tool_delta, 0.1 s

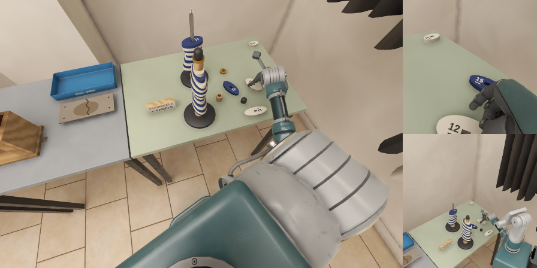R 267 608 607, -32 88 35, 74 0 67, 45, tips 15 6 124, 15 88 126, 7 43 74, -10 40 66, -21 40 59. Base. Head -34 63. Camera 652, 0 89 45, 100 0 0

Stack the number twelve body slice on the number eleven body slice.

R496502507500500500499t500500500i500499500m500500500r500500500l499500500 B500500500
